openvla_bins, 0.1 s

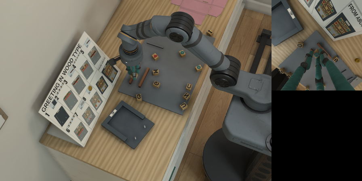R -9 -79 1792, 6 47 88, -91 -33 24, 27. Base. Camera 1644, -6 -47 -88

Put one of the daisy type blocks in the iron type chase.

121 147 122 129 132 136 42 128 128 128
